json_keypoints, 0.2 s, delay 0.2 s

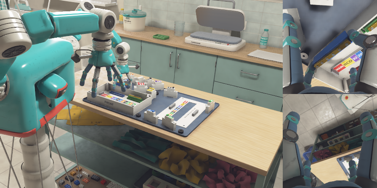R 392 -149 367, 0 0 -100, 0 100 0, 126, tips 0 -73 123, 72 0 123, 0 72 123, -72 0 123. L 228 577 72, 0 0 -100, 94 -35 0, 84, tips 0 49 123, 81 0 120, 0 -49 123, -77 0 121. Base. Camera 739 -1026 756, -22 89 -40, 97 25 4
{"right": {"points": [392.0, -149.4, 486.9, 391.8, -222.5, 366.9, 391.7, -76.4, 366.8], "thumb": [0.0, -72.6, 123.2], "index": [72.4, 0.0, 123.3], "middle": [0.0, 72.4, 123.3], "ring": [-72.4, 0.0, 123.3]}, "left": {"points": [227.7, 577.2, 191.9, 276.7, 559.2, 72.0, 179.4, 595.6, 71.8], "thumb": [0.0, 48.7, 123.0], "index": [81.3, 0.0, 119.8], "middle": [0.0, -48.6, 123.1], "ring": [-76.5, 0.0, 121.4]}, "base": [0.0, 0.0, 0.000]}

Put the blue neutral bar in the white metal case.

{"right": {"points": [391.3, -149.7, 487.0, 391.3, -222.7, 367.0, 391.2, -76.6, 367.0]}, "left": {"points": [204.8, 547.5, 212.0, 247.8, 532.7, 92.5, 163.8, 561.7, 91.6], "thumb": [0.0, 26.8, 119.2], "index": [84.6, 0.0, 117.6], "middle": [0.0, -19.0, 117.2], "ring": [-75.4, 0.0, 121.8]}, "base": [-0.1, 0.0, 0.000]}
